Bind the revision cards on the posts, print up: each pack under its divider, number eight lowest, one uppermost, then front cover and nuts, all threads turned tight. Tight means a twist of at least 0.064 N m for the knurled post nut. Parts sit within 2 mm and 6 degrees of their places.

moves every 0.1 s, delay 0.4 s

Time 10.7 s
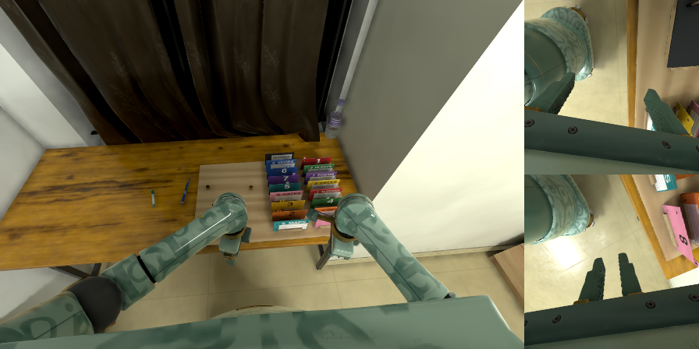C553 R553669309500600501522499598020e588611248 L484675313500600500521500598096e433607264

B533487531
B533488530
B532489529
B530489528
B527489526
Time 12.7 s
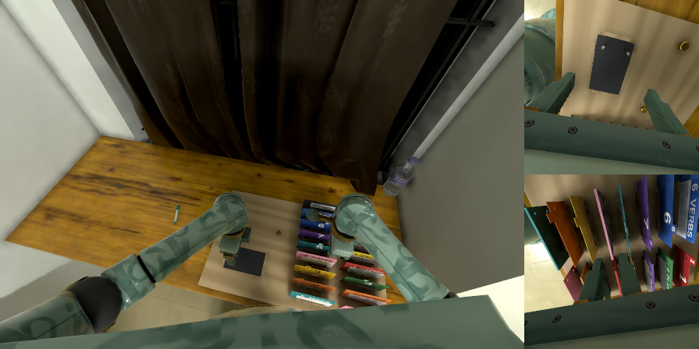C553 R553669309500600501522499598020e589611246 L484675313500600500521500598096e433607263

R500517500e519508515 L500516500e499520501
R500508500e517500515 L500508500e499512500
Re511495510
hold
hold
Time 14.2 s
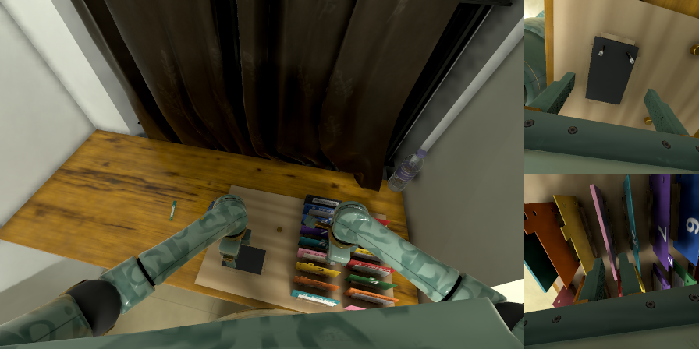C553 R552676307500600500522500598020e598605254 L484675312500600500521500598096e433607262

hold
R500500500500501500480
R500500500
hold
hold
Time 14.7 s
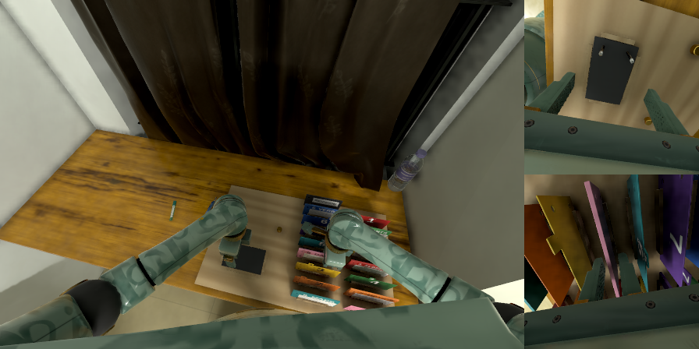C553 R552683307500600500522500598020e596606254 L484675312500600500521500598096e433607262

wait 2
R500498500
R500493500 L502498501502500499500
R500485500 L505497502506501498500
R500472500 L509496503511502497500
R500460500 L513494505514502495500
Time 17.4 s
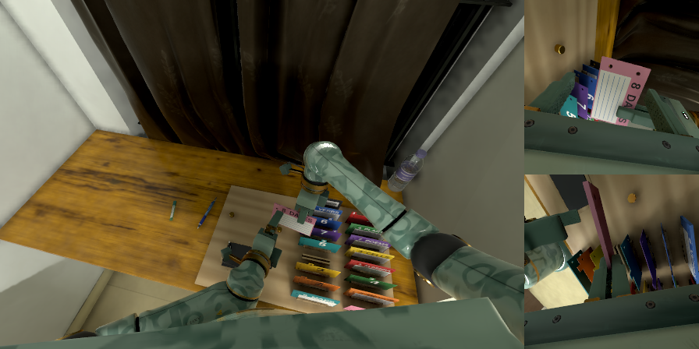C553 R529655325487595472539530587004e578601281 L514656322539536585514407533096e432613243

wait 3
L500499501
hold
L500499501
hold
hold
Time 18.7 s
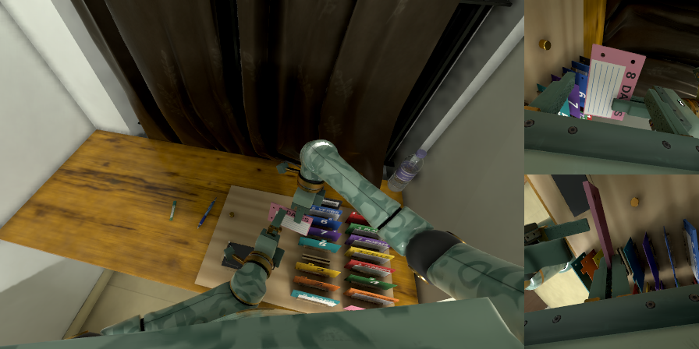C553 R528655325487595472540531586004e577601281 L515655323540531586513405528096e433613243

L504502507
hold
hold
L499500499500500500476
hold
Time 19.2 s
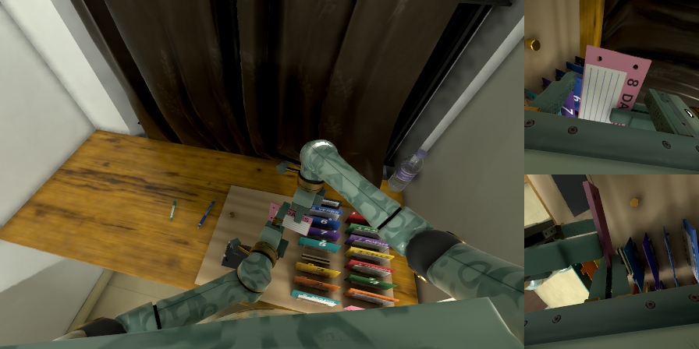C553 R528655325487595472540531586004e577601281 L519657329541530586512405528096e438612249

L500500500
hold
R500500500500500500516
hold
hold
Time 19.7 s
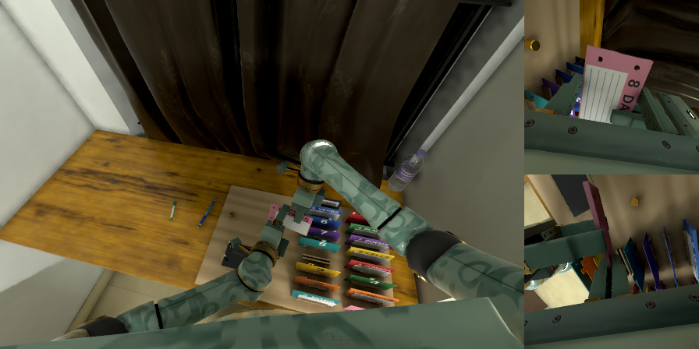C553 R528655325487595472540531586004e577601281 L519657329541530586512405528076e439612249

hold
R500498500
R503493500 L498501499498499501500
R507488500 L495503497495499502500
R513484496501500500500 L490507495490498504500e490500501
R519484490501499500500 L487510493486498505500
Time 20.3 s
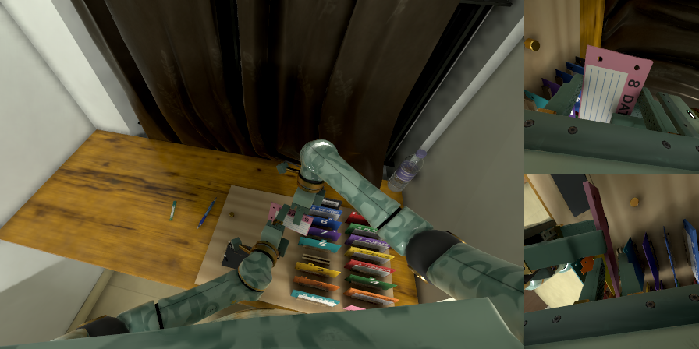C553 R528655325487595472540531586020e577601282 L519657330541530586512405528076e439612249

R526495479503498499500e528503479 L486511492483498506500
R531507469504497498500e530507466 L484511491482497506500
R533514462505496498500e532507458 L484511490482497506500
R534515460505496498500e533504454 L484511490482497506500
R535516460506496498500e532500452 L484511490482498506500
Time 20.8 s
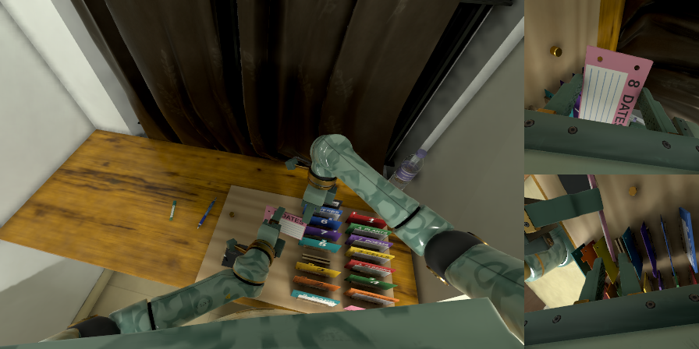C553 R537649321488596475539528588020e588600278 L514661327535550579517413547076e434612249

R535516461506496498500e531495452 L484511490481498506500
R535516460505495498500e530490452 L484511490481497506500
R535516460505495498500e529485453 L484510490482497507500
R535516461506496498500e528480455 L484509489482497507500
R534515461506496498500e527475457 L484509489482497506500
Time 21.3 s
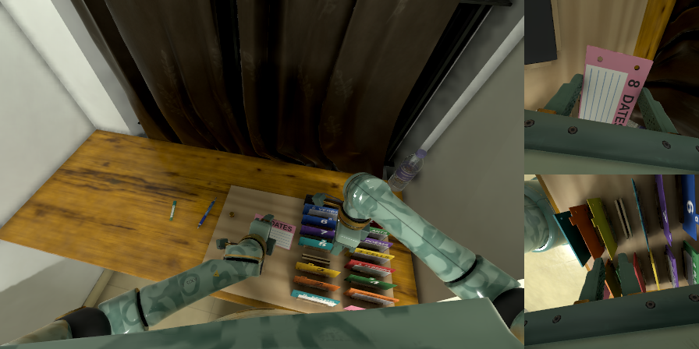C553 R553656302493598484534518592020e602602258 L506666322526574562523433571076e431611252

R534515461506496498500 L484510489482497506500
R533514462505496497500 L483509489482497506500
R527512469504497498500 L484508489482497506500
R519509477503498499500 L484508490482497506500
R511505487 L486509491485498506500
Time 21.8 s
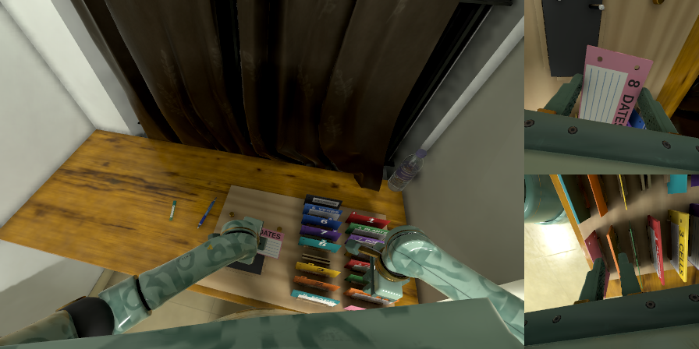C553 R574665279497600495526506596020e620589229 L496672316512594531525467591076e432609256

L489508493488498504500
L494506496493499502500
L497503498
L499501499500500501500
hold
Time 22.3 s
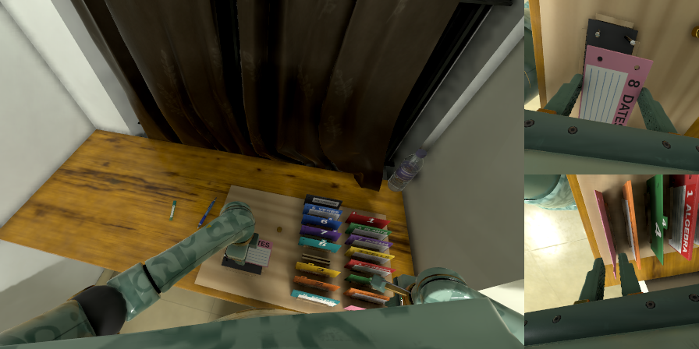C553 R583669269500600500522500597020e626580222 L489677311502600503522497597076e436608260

L500500500
hold
L499500500
R500500499 L496500501
R500502499501500500500 L492500501499500499500
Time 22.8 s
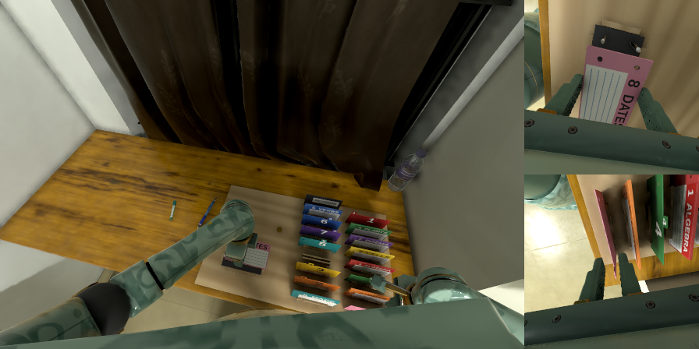C553 R583669269500600499523501597020e626580222 L488678310501600501522499597076e437608261

R500507500 L490501502
R500514500 L491501502
R501522500 L494503501
R501526499 L498506500
R500523500 L500511499
R499518500 L500515500
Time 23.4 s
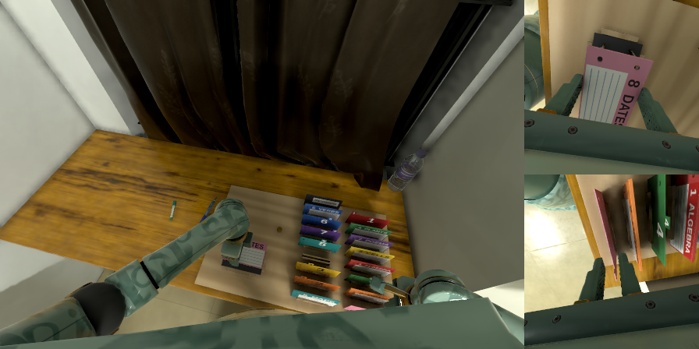C553 R583672269500600500523500597020e625580221 L485678311502600500522500597076e435608261

R500510500501500499500 L500519500
L500522500
L500522500
R500500500500500500480 L500518500
L500510500
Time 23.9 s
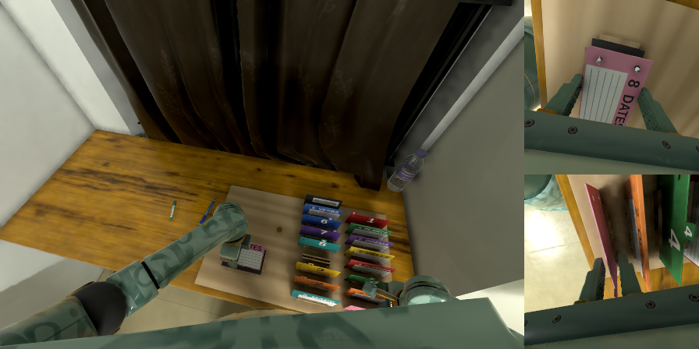C553 R583683269500600500523500597020e620588221 L484685311501600499522500598076e436608261

L499504500
L500501499
L500500499500500500517
hold
hold
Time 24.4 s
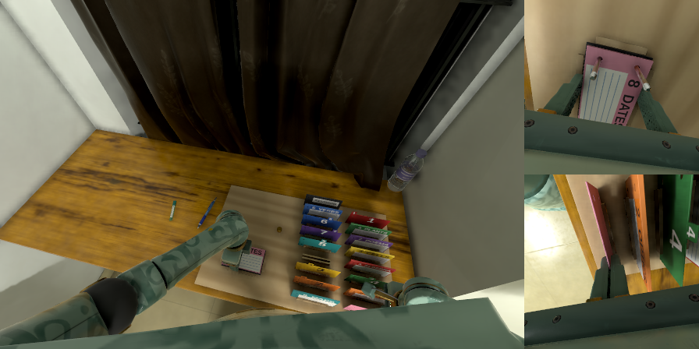C553 R583684269500600501523499597001e619588221 L484693311502600500522500598076e439607262

hold
R500498500 L500499500
R500493500 L500496501501500499500
R500485500 L502491501502500499500
R500472499e511485498 L505485502506500498500
R500460500e516479499 L510480504510501497500
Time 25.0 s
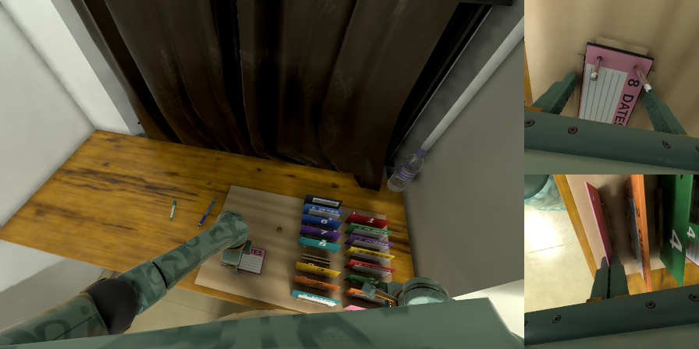C553 R583683269500600501523499597001e620588221 L484693311502600500522500598093e440607262

R499454501e519475504 L513480505514502495500
R497454504499501500500e518477509 L516482506517503494504
R490463514498501501500 L517483506518503494500
R482475524497502501500 L517483507518502494500
R475488535496503501500 L517483507518502494500
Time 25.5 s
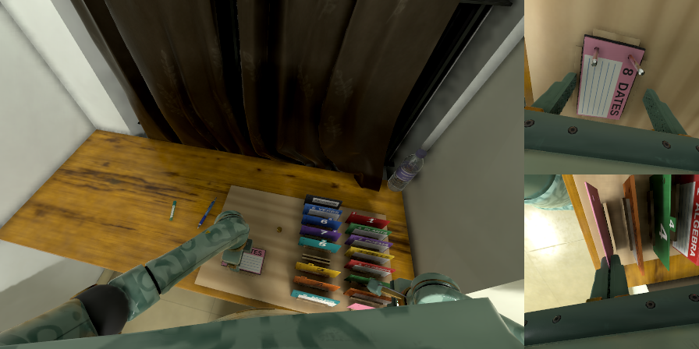C553 R583670269500600501523499597001e626579221 L487686313505599511523488597093e434609258

R470496541496503501500 L516483507518503494500
R467499544496502502500 L517483506518503493500
R466499545496502502500e465535542 L517482506518503493500
R467499545496503502500e463529543 L517481505518503494500
R467498545496503502500e463522544 L516481506518502494500
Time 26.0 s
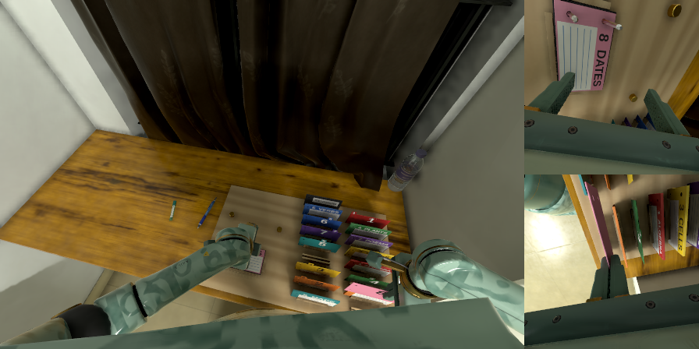C553 R574656281499600496526504596001e622587234 L496677316517589542524455586097e429611251

R467499544496503501500 L516481506518502494500
R467499544496503501500 L517481505518503494500
R465499541496503502500 L517480505519503494500
R463498536495504503500 L516480505519502494500
R459498527493506503500e458500533 L515481504518502494500
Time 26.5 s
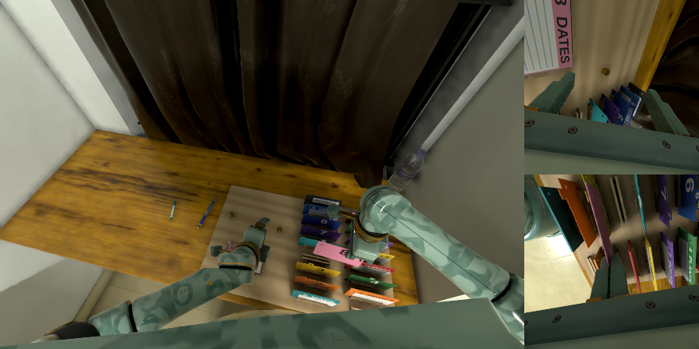C553 R556655305495599488530513594001e603601258 L505667320529568567521427565097e429612245

R458499517492506503500e459499527 L514482503516502495500
R466499509493505503500 L510486502512502496500
R479499504496504502500 L506491501507502498500
R491499501 L503495500504501499500
R497500500
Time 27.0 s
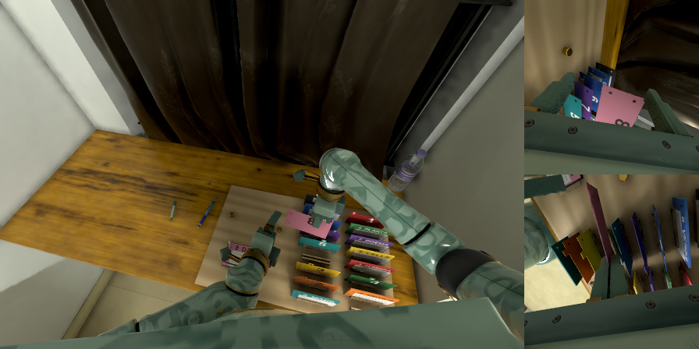C553 R536655323490597477537525589001e581602278 L513657322538539584514408537097e434614240

L500500500
hold
L500500501
L502501504
L504502508
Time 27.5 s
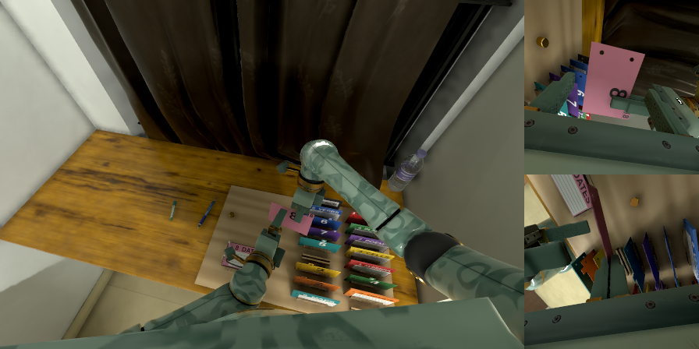C553 R528655325487595472540531586001e576601281 L516654322541530586512405527097e435614240

L507504513
L508506516
L506504513
L503502507
L501501502
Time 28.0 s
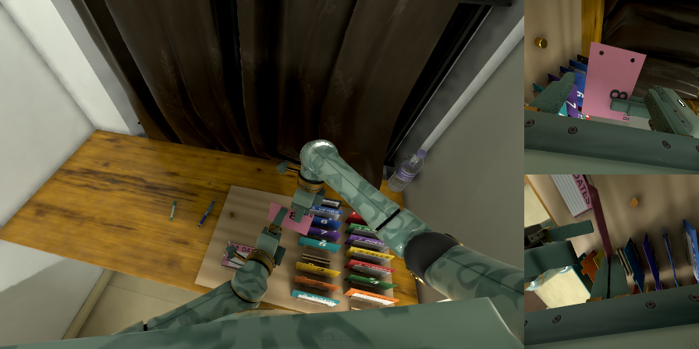C553 R528655325487595472540531586001e576602281 L517655325541530586512404527097e438614242

hold
L500500500
L500500500500500500476
hold
hold
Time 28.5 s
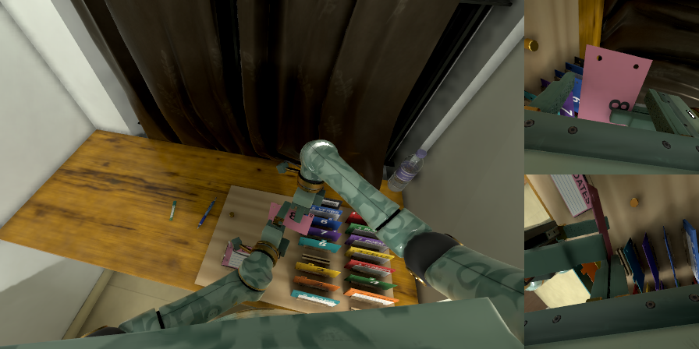C553 R528655325487595472540531586001e576602281 L520657330541530586512405527097e441613245

hold
R500500500500500500519
hold
hold
R500499499
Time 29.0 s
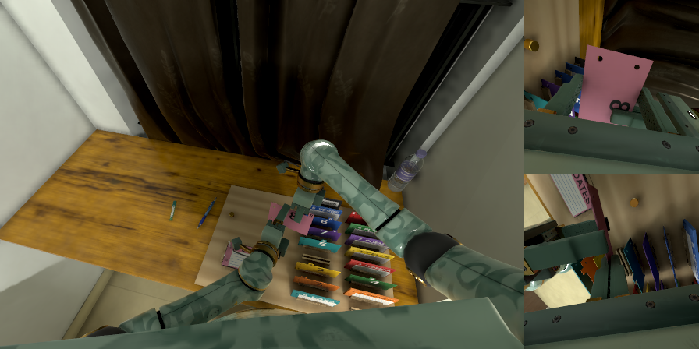C553 R528655325487595472540531586001e576602281 L520657330541530586512405527076e441613245

R501498499 L500499500499500500500
R503493500 L498501499497499501500
R507488501 L495503497495499502500
R516484501500499500500 L490507495490498503500
R525485500502498500500 L487510493486498505500
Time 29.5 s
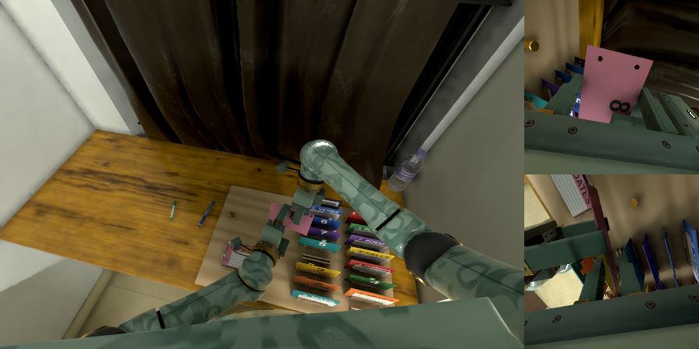C553 R528655325487595472540531586020e577601281 L520657330541530586512405528076e441613245

R536497497504497499500 L486511492483498506500
R544510494505497498500e526504478 L485511491482497506500
R549517493506496497500e526505472 L484512491482497506500
R551519493507495497500e527503471 L483512490482497506500
R552519493507495497500e527500470 L484511490481498506500
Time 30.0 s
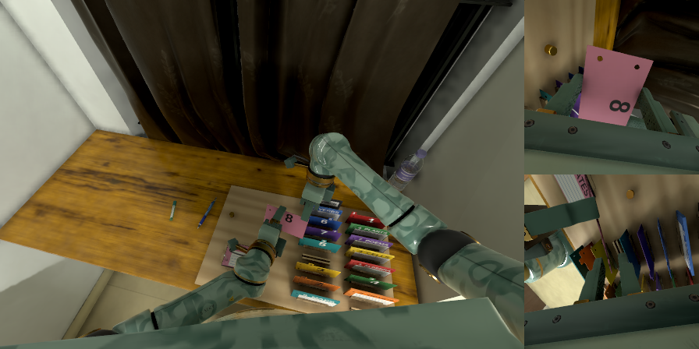C553 R536649325488596474538528588020e587600279 L515660328536547581516412544076e437613245

R552519493507495497500e526498470 L485511489481498506500
R552519492507495497500e526495471 L484511489482497506500
R552519492507495497500e525493472 L483511489482497507500
R551518493507495498500e522492474 L484510489482497507500
R548517494507495498500 L484509490482497506500
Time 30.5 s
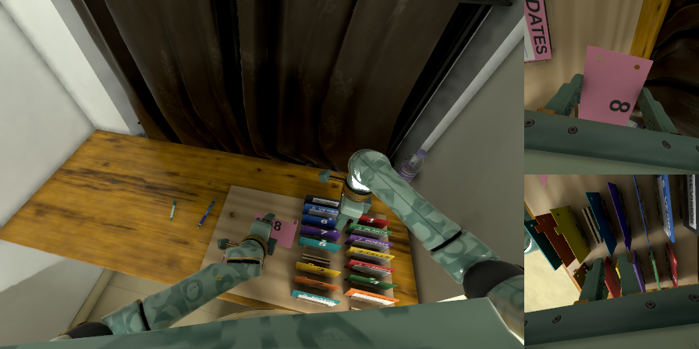C553 R563658322494599485532516593020e601600264 L506666323526574562523433571076e433612248

R537513495506496498500 L484509490482497506500e505497511
R525509496504498498500 L483509489481497506500
R512504498 L483509489481497506500
L484509489483498506500
L486509490485498506500
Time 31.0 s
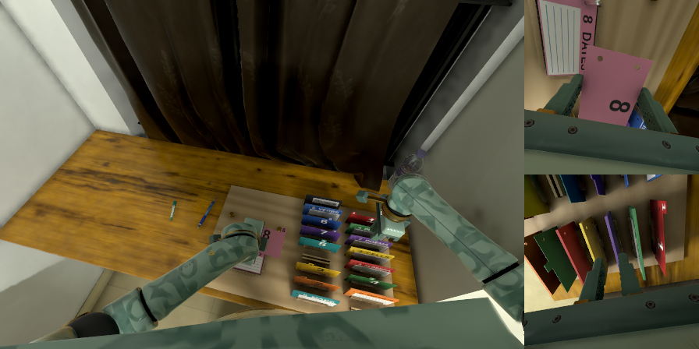C553 R590668318499600497524503597020e612596251 L497672317514593535525463590076e435611252

R500500500 L489508493488498504500
L494505496493499502500
L497503498
hold
L500501499500500501500
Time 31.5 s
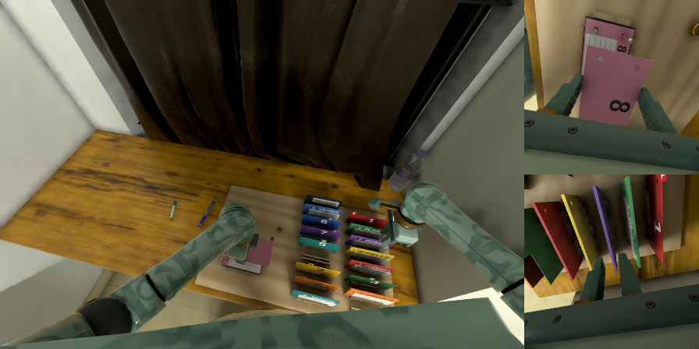C553 R595670318500600500523500597020e613596250 L489677311502600504523495597076e439610257

hold
L500500500500500500500
hold
R499501500 L496500501
R499503500 L492500501
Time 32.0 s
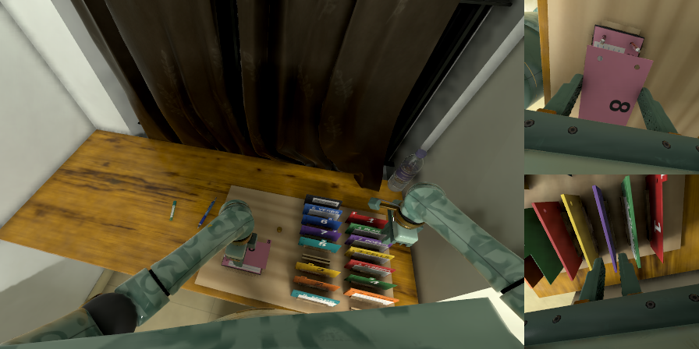C553 R595670318500600500523500597020e613596250 L488679311501600500522500598076e440610257

R499511500 L490501501
R498518500 L491502501
R498524499 L495504501
R499525499 L498507500
R499519500 L500512500
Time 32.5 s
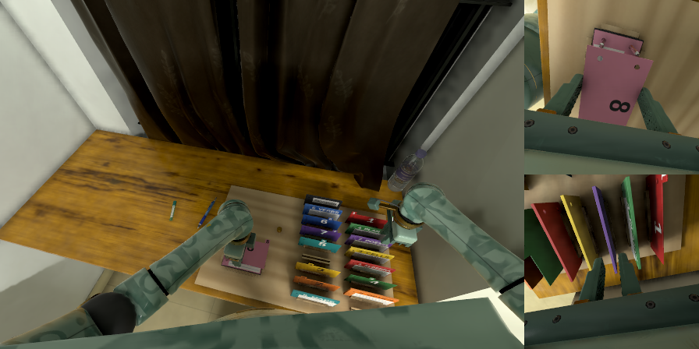C553 R595671318500600500523500597020e612597250 L486679311501600500522499597076e438610257

R500512500 L500516500
R500506500 L500520500
R500501499500499500480 L500522500
L499518500
L500512499
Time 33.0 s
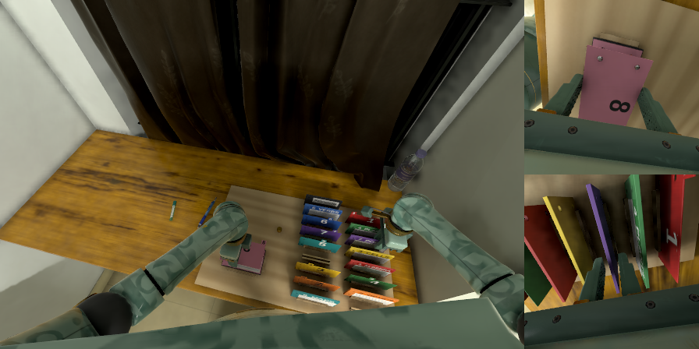C553 R594682318500600500523501597020e607600252 L484682311501600500522500598076e438609257

R499500500 L500506499
L500501500500500500516
L499500500
hold
hold
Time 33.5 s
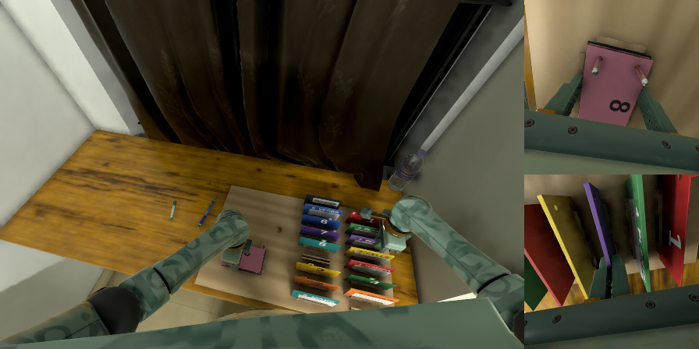C553 R594683318500600500522500598004e607600252 L484692311501600500522500598076e441609259

R500499500 L500499500
R500493500 L501495500501500500500
R500485500 L502491500502500499500
R500472499 L505486502506501498500
R500460499 L510481504510501497500
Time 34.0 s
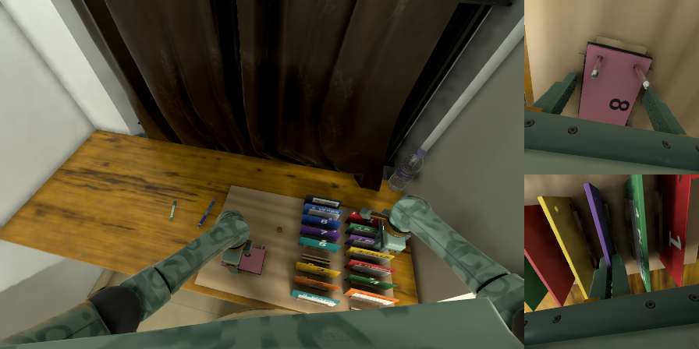C553 R594683318500600500522500597004e607600252 L484693311501600500522500598092e441609260

R497453500e516488497 L514480505514502495500
R491453501499501500500 L516482506517503494505
R480463502497502501500 L516483507518503494500
R469475504495503502500 L517484507518503493500
R461487505494504502500 L517484506518503493500
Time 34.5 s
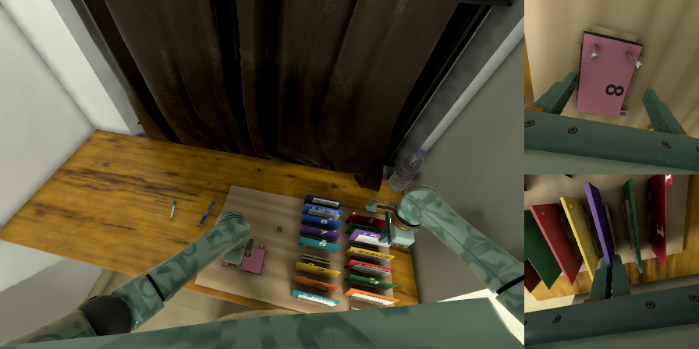C553 R594669318500600500522500597004e612596250 L487686313504599511523488597092e438610256

R457495505494504502500 L516483507518502494500
R455499505494504502500 L516483506518502494500
R455499505494504502500e472512521 L517482506518503494500
R456499505495504503500 L517482506518503493500
R456500505495504503500 L517482505518503493500
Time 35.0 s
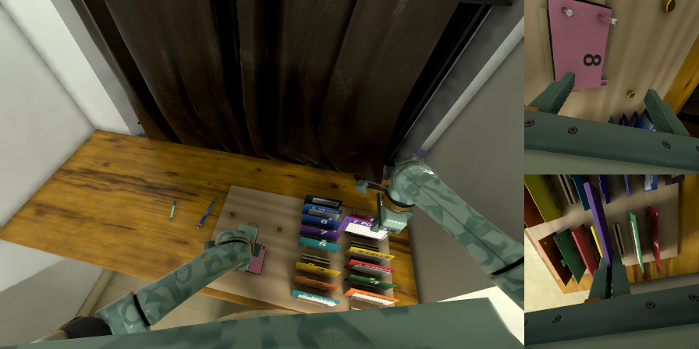C553 R577655320497600492528508596004e610596259 L497676317518587545524451584097e431612247

R456499505495504502500 L517481505518503494500
R456499505494504502500 L516481506518502494500
R456499505494504503500e468504519 L516481506518502494500
R457499505495504502500e467504517 L516481504518503494500
R460499504495503502500 L515481504518503494500
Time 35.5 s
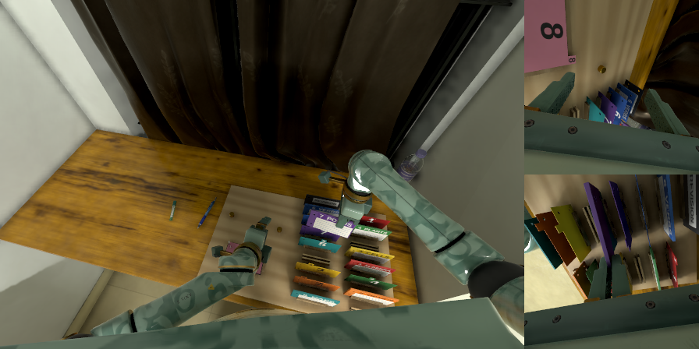C553 R553655322493598482534519592004e595601270 L506666320530565570521424562097e431613242

R466499503496503502500 L514482503516502494500
R477499502498502501500 L510487502512502496500
R488499501499501501500 L507492501508501498500
L503496501504501499500
hold
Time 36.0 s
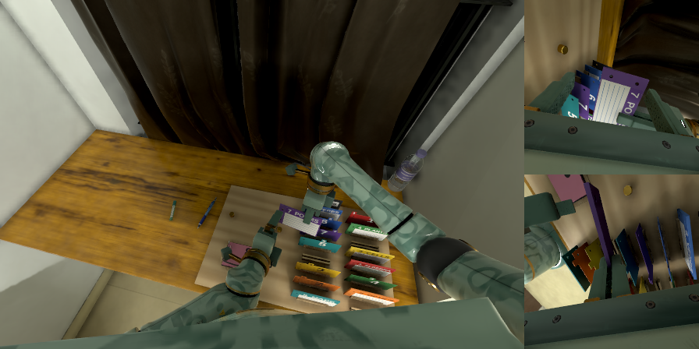C553 R533655325488596473539529587004e581602278 L514657322538539584514408537097e435614237

hold
hold
L501501503
L504503508
L507505513
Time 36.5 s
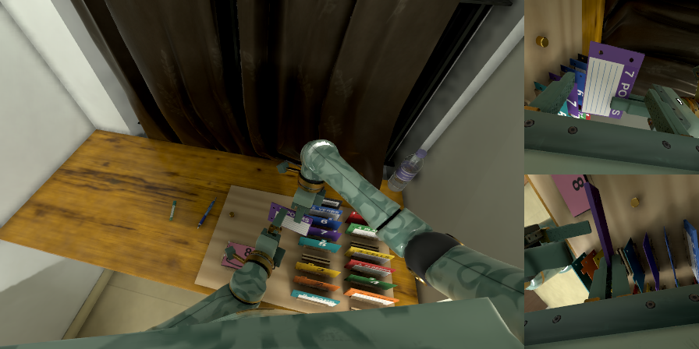C553 R528655325487595472540531586004e577601281 L516654323541530586512405527097e437615236

L508506515500499501500
L505504512
L503502506500500500500
hold
hold
L500500500
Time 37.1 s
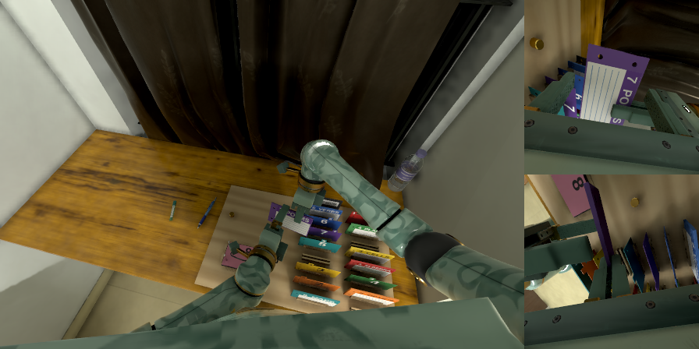C553 R528655325487595472540531586004e577601281 L519656328540530587512405527097e442614241

L500500500500500500476
hold
hold
hold
R500500500500500500516
